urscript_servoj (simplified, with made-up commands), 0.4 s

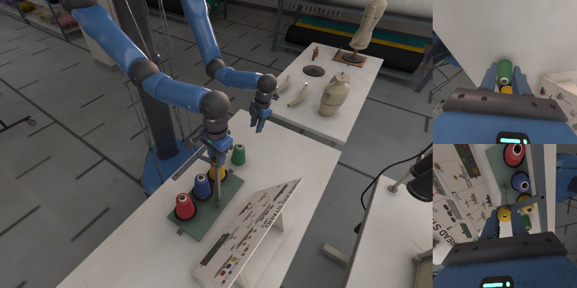R joints -14 57 46 0 -103 -87, 704 -56 312, 0 1 -100, -98 -20 0, 27. L joints 7 22 86 5 -110 -101, 557 255 183, -1 -9 -100, 100 -9 0, 34. Torso joints 759. Base. Camera 1089 -301 884, -57 36 -74, 55 84 -1
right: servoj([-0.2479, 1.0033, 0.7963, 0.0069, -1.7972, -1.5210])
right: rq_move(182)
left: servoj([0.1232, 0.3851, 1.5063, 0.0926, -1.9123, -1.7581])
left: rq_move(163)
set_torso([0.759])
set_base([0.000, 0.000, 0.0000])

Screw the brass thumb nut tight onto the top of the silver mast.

right: servoj([-0.2497, 0.9945, 0.8132, 0.0051, -1.8015, -1.1654])
right: rq_move(211)
set_base([0.000, 0.000, 0.0001])
